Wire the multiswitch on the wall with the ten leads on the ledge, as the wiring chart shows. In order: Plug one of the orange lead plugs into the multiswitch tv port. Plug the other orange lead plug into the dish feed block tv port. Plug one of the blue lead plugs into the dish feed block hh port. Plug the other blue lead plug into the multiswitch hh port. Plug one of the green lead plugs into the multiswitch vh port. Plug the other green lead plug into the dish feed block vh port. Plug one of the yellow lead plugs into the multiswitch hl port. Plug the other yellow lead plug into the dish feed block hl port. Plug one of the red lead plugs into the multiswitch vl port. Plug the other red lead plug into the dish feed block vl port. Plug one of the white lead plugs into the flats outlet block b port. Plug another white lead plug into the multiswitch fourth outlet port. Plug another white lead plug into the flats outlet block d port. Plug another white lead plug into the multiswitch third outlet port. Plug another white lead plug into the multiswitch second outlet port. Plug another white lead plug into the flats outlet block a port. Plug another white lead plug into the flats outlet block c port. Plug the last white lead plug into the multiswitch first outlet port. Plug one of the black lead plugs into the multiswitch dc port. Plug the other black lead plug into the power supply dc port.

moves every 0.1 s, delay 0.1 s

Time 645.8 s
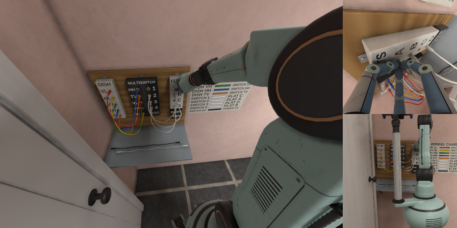C544 R508584392452563561481560423011t500486646i512507647m488506646e542510273 E475543

Ri501502501
Rm500503501
Ri500501500
R500500500t500498500i502502500m498504501
R500499498
R501499496t500496500i503502499m496504500
R503496495i502501500m497502500
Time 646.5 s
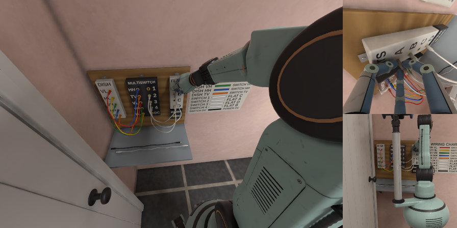C544 R508583391452563561481560423017t500484646i514509647m486510647e542510272 E475543

R504494495t500494500i505502500m495501499
R505494496
R507496496500501499500
R516499492499504499500m499500500
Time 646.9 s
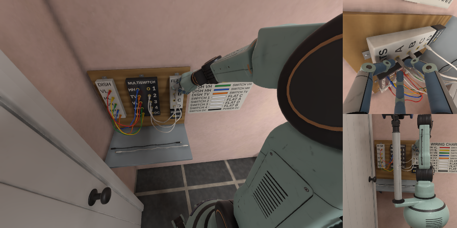C544 R511581389453563562481561423026t500479646i518510647m482511646e543510269 E475543

R526504488499506498500
R534513485499510497500
R536522484498513497500
R532530482497514496500
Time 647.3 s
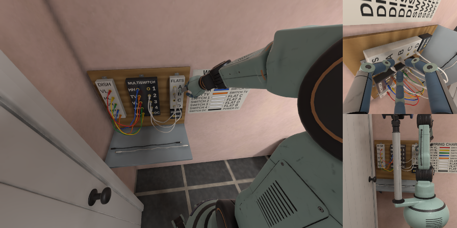C544 R524586383464566566472560425027t500478646i519511647m481511646e543509262 E475543

R527538481496516495500
R519542480496517495500
R513544478496517494500
R508546478495517494500
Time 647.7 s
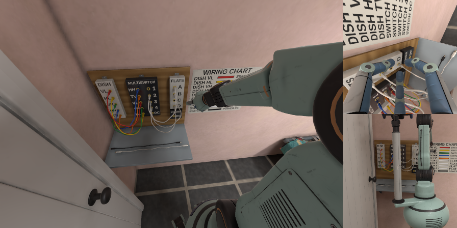C544 R534604374486571569458558430027t500478646i519511647m481511646e543509260 E475543

R503545479495516494500
R501545478495516494500
R499543477494517494500
R497542477493517493500
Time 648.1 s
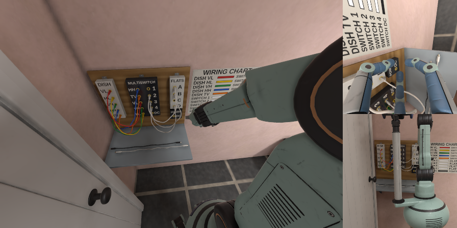C544 R535623364509577564446557438027t500478646i519511647m481511646e542510268 E475543

R495540477494516493500
R494540475494516493500
R494538473494516494500
R494538472495517494500
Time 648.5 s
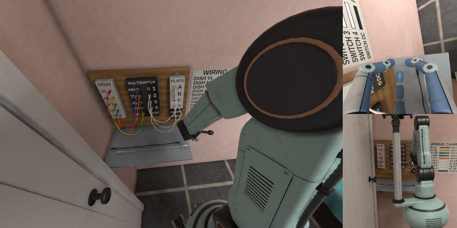C544 R534641353531580552438558447027t500478646i519511647m481511646e533514283 E475543

R494537472495517493500
R494536475496516492500
R495533482497516493500
R494528498499517493500
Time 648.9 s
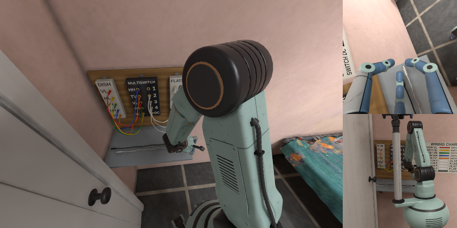C544 R532656341552577537433563461027t500478646i519511647m481511646e518525297 E475543

R494522515500516493500
R494519526500514494500
R495514530501511496500
R497509522501506497500
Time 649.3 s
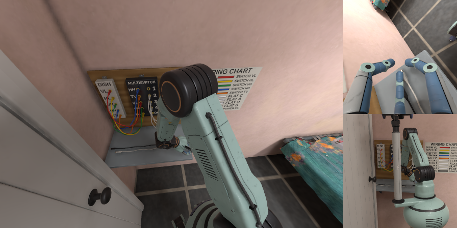C544 R530664350565572524432570475027t500478646i519511647m481511646e509538310 E475543

R499506511501503499500
hold
R500501501
hold
R500500500
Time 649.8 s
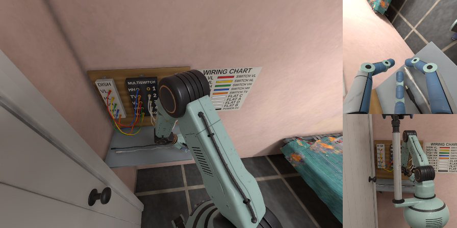C544 R530666353566571523432570478027t500478646i519511647m481511646e508541312 E475543

R500500500
R500503503500499500500
R500507506500498501500
R500509505
R500509503500499501500
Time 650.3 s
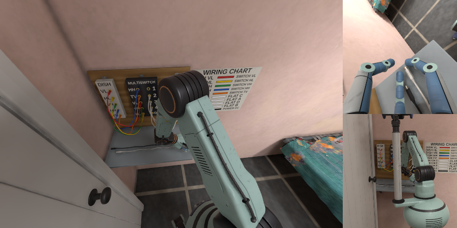C544 R530668355566572524432570477027t500478646i519511647m481511646e508542314 E475543

R498508502
R496506500
R493503499
R491500499
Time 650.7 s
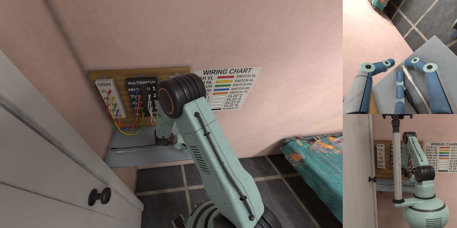C544 R528671355565572525432569476027t500478646i519511647m481511646e506544315 E475543

R490499499
R490500499
R492500499
R494500500
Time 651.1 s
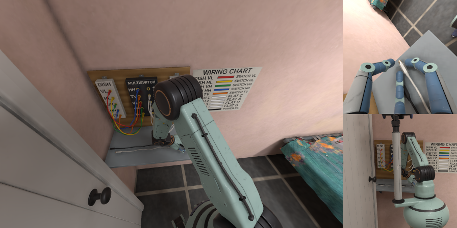C544 R524671355565572525432569476027t500478646i519511647m481510646e504545314 E475543

R496500500
hold
hold
Rt500505500i495497500m504499500
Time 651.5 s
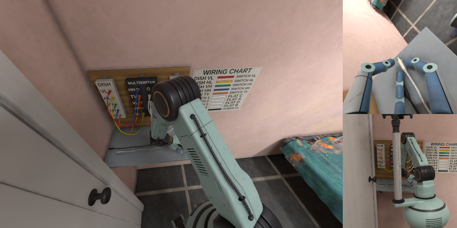C544 R523671355565572525432569476027t500478646i519511647m481510646e504545314 E475543

R500501500m504498500
Rt500505500i495497500m504498500
Rt500505500i495497499m504498500
Rt500505500i495497500m504498500
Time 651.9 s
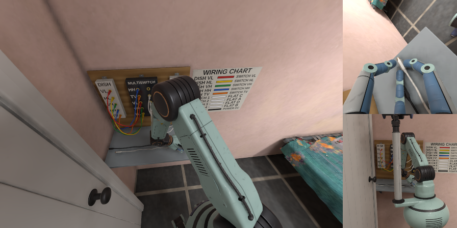C544 R523671355565572525432569476017t500483646i514508647m485509646e504545314 E475543

Rt500505500i495497500m504498500
Rt500505500i496498500m504498500
Rt500505500i499500499m500500499
Rt500505500m499501500
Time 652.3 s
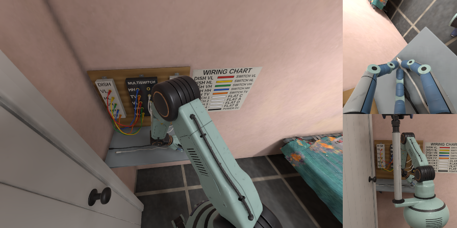C544 R523671355565572525432569476007t500490647i510505647m489506647e504545314 E475543

Rt500505500
Rt500502498i495498498m504498498
Rt500511493i483490490m516490490
Rt500502500i497498500m504498500
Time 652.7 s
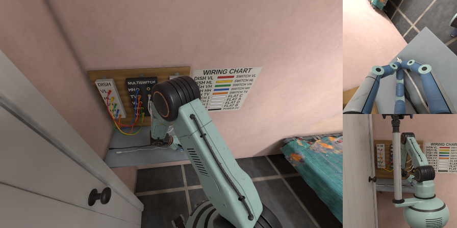C544 R523671355565572525432569476003t500494646i509505646m489506646e504545314 E475543

R500501500t500501500i498499498m502500499
Rt500506497i492496495m508497496
Rt500517489i477488483m522488484
Rt500526480i467481469m532482471
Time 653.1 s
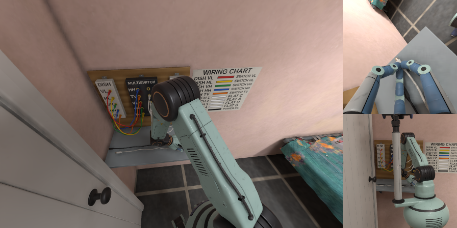C544 R523671355565572525432569476001t500496645i509505646m490505645e504545314 E475543

Rt500526480i466481468m533483470
Rt500524481
hold
hold
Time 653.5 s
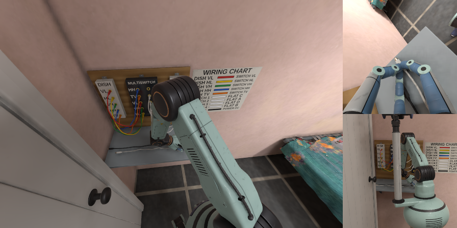C544 R523671355565572525432569476000t500499643i509504646m490504645e504545314 E475543

hold
hold
hold
R500499500t500519485i469483472m530484474
R500498500t500506494i482491486m517492487
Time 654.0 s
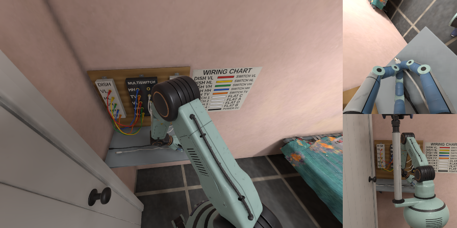C544 R523671355565572525432569476000t500499643i509504646m490504645e504545314 E475543

R500498500t500489502i500501498m501501499
R500498500t500483503i507505501m494505501
Rm493507502
Rt500491502i506505502
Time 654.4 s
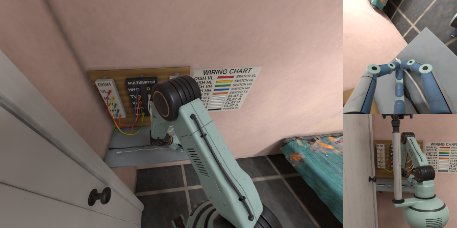C544 R523670355565572525432569476014t500485646i513507646m487507645e504545314 E475543

Ri503502501m497502501
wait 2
R501501500
R502502500
R502502500
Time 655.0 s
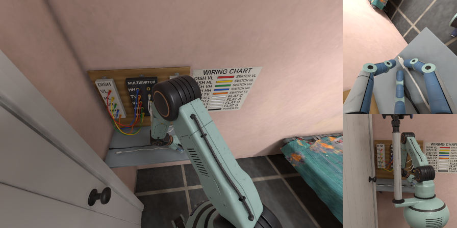C544 R523671355565572525432569476021t500482646i516509646m484509646e504545314 E475543

R501502500
hold
hold
hold
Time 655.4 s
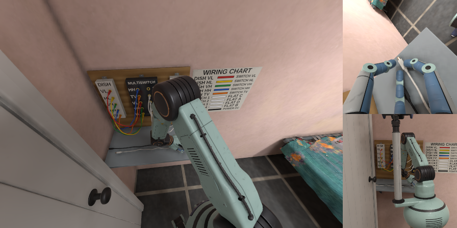C544 R523671355565572525432569476021t500482646i516509646m484509646e504545314 E475543

R500501498t500505500i496498500m504498500
R500502497
R500502497i496498500m504498500
Rt500505500i496498500m504498500
R500500500i496498500m500501500
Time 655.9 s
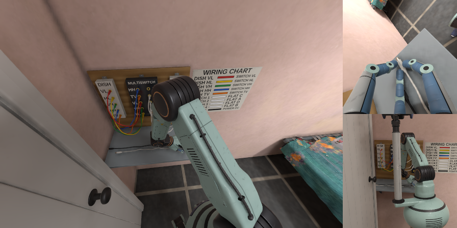C544 R523672354565572525432569476012t500487646i512507647m487507647e504545314 E475543

Rt500504500i500501500m500501500
Rt500505500i500501500
Rt500505500
Rt500505500
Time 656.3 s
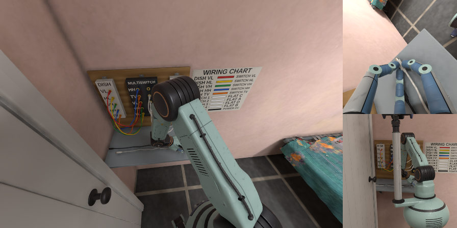C544 R523672354565572525432569476009t500492647i512507647m487507647e504545314 E475543

Rt500505497i490494495m510495495
Rt500511492i482490488m518490489
Rt500505495i488493493m512494494
Rt500505497i489494494
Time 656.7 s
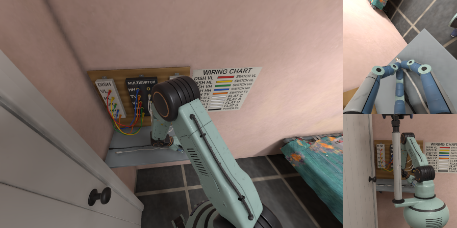C544 R523672354565572525432569476000t500497644i509504645m490504645e504545314 E475543

Rt500506497i488494494m510496495
Rt500505497i490495495m508497496
R500499500t500502499i497499499m503499499
R500498500t500499500i501501500m499501500
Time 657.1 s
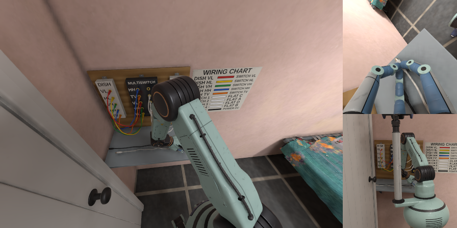C544 R523672354565572525432569476000t500496645i509504646m490504645e504545314 E475543

R500497500t500497500i503502500m497502500
R501496500t500489501i505503500m494504501
R501495499t500489501i505503500m496503501
R500493498t500490501i504503500m497503501
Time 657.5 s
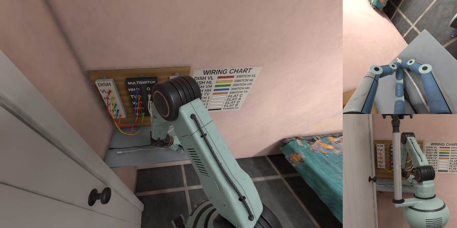C544 R524670354565572525432569476011t500489645i513506646m486507645e504544313 E475543

R500491496t500495501i502502501
R501490494
R501493495
hold
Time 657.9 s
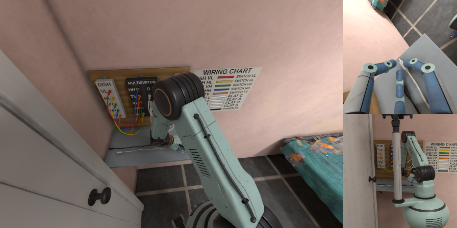C544 R524667352565572525432569476019t500482646i516509647m485509646e506541311 E475543

hold
hold
hold
hold
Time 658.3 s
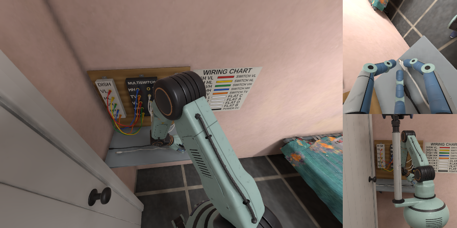C544 R524666352565572525432569476020t500482647i516509647m485509646e506541311 E475543

hold
hold
R499503504499504500500t500498500i502501500m498501501
R499505507499507499500
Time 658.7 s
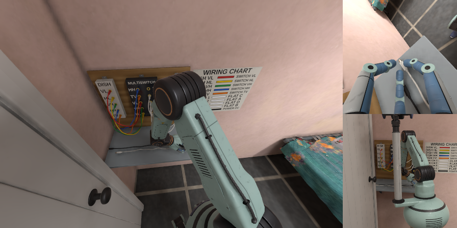C544 R524667352565572524432569477020t500482647i516509647m485509646e505542312 E475543

R500508506499507499500t500498500
R500509504499505499500i501501500m499501500
R500508502
R499505501500501500500t500505500i495498500m505497500
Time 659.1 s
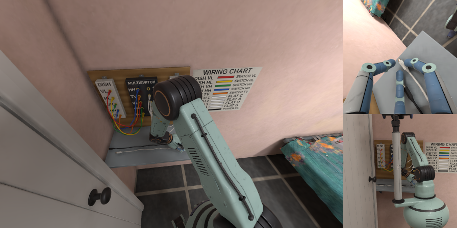C544 R524670354568571517431570482024t500480647i517510647m483510647e504546315 E475543

R500504500m505497500
Rt500505500i495497500
R500501500t500505500i495497500m505497500
R500501500t500505500i495497500m505497500
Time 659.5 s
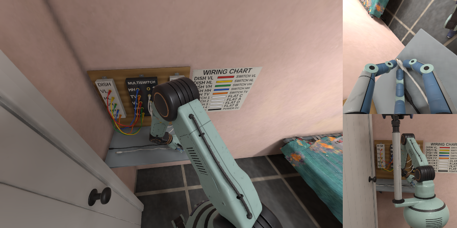C544 R524671354568571516431570482014t500485647i513508647m487507647e504547316 E475543

Rt500505500i495497500m505497500
Rt500505500i499500499m501500499
Rt500505500
Rt500505500
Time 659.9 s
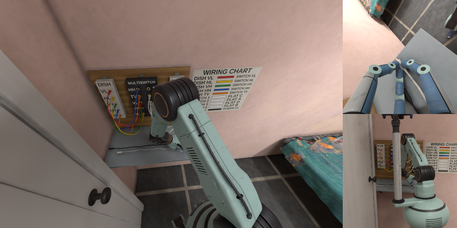C544 R524672354568571516431570482006t500491647i511505648m489505648e504547316 E475543

Rt500503498i492496497m508497497
Rt500510493i481489489m520490489
Rt500519485i469483476m531483476
Rt500522483i467483472m532483472
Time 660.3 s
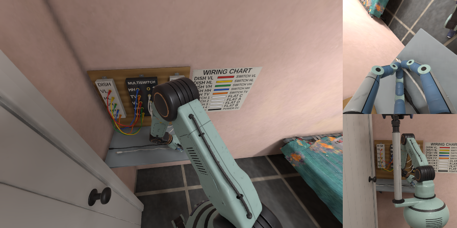C544 R524672354568571516431570482000t500495645i509503646m491503646e504547316 E475543

Ri467484471m533483471
Rt500523482i464482467m536482467
hold
Rt500497501i495500498m505500498
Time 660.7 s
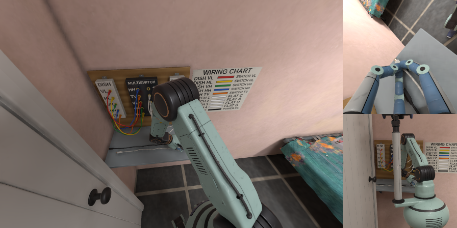C544 R524672354568571516431570482000t500497643i509502646m491502646e504547316 E475543

Rt500508495i481492488m519492488
Rt500519487i469485474m531485474
Rt500525481i464482466m536482466
Rt500523482
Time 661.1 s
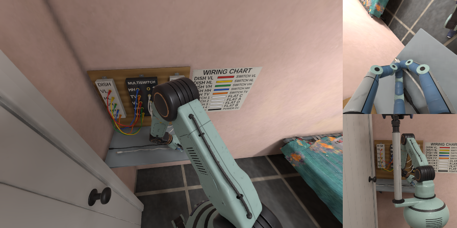C544 R524672354568571516431570482000t500497643i509502646m491502646e504547316 E475543

R500498500
R500497500
R500497500t500521484
hold
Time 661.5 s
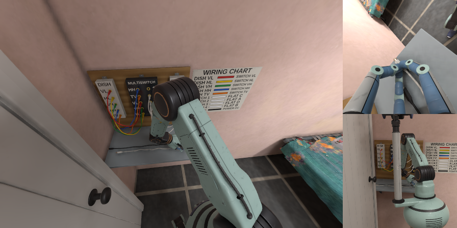C544 R524671354568572517431570482000t500498642i509502646m491502646e504547315 E475543

hold
R500497499
R501493496501499501500
R502488486501497503500
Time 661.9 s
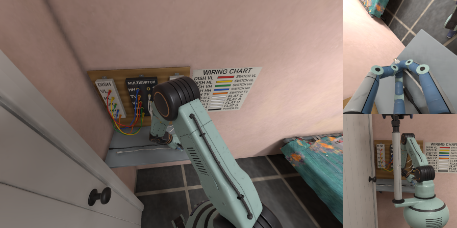C544 R524670354568572517431570482000t500498642i509502646m491502646e505545314 E475543

R505485476501494505500
R513482475501493506500
R521480483502493507500
R528477501503493507500
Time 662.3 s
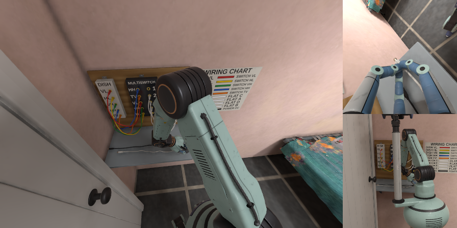C544 R528663345560576524427565477000t500498642i509502646m491502646e512532305 E475543

R533475518503495505500
R535474527503496503500
R535473530504496503500
R535472532505496503500
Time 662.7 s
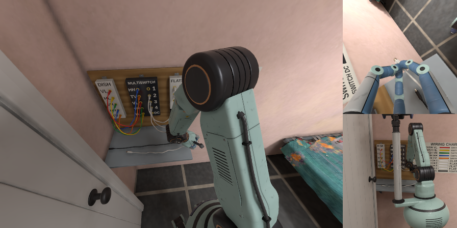C544 R542652354552579533424560474000t500498642i509502646m491502646e528522298 E475543

R534474532505496503500
R534474533505496503500
R534473533506495503500
R533472533506494503500
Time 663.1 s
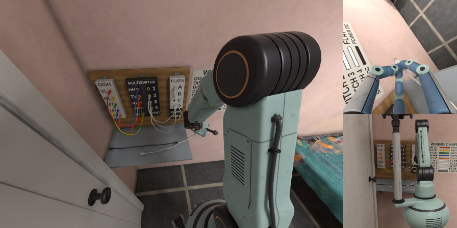C544 R557640368545579542423557473000t500498642i509502646m491502646e538518293 E475543

R531472532506494504500
R526473531507493506500
R520474528508491508500
R509477522507489509500
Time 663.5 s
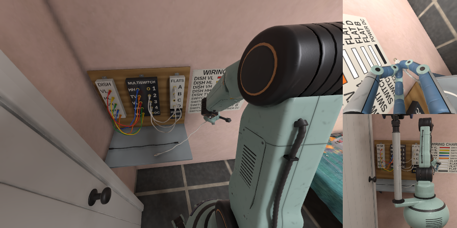C544 R569629382533578553421554471000t500498642i509502646m491502646e544515289 E475543

R499480516507487511500
R491482513507487512500
R486486509506487513500
R482489506506487513500
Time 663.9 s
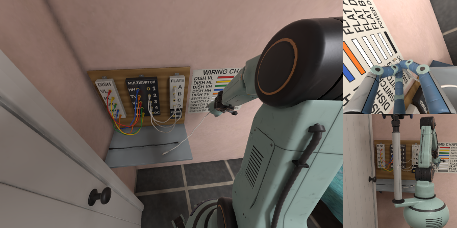C544 R567620390509575565419544461000t500498642i509502646m491502646e547514286 E475543

R479491503506486513500
R478492502506486513500
R477494501506487513500
R476495501506487513500
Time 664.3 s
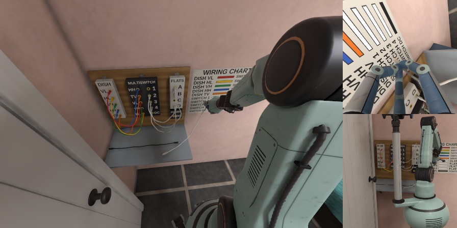C544 R557616391482568571421533448000t500498642i509502646m491502646e549514286 E475543

R475495500506487513500
R475495499506487513500
R474496499507487514500
R473496499507487514500
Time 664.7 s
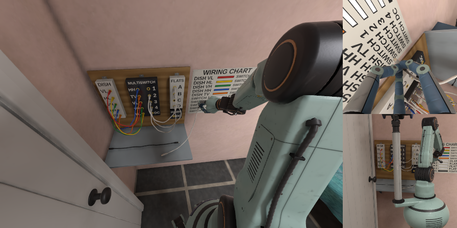C544 R546613391456555571427524436000t500498642i509502646m491502646e552516291 E475543

R471497498506487513500
R469497496506487513500
R465497495507486513500
R461497493507487513500
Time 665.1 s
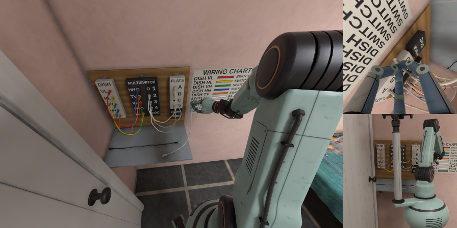C544 R532611390434538565436517425000t500498642i509502646m491502646e553520299 E475543

R458498492506487513500
R461498494505489511500
R468499498504491509500
R481499502502495505500
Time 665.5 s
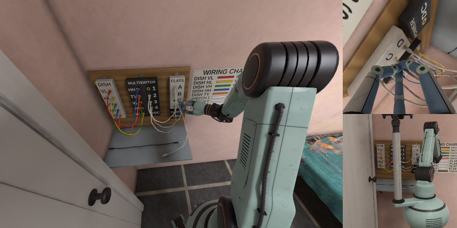C544 R514609387419520554448515416000t500498642i509502646m491502646e551525307 E475543

R492500504
R498500502500499501500
hold
hold
